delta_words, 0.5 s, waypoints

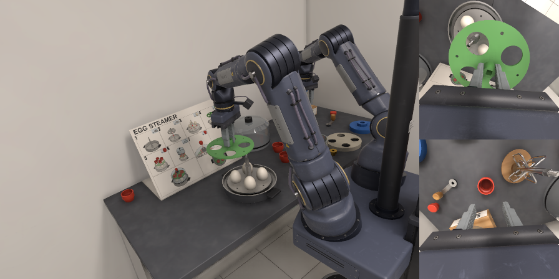R 388 546 1350, 0 100 0, -94 0 -33, 54. L -2 464 904, 0 100 0, -58 0 -81, 22. Camera 688, -7 44 89, 99 15 0

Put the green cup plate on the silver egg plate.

R left 1 ccw 1 L right 54 down 11 away 22 ccw 3 close 22
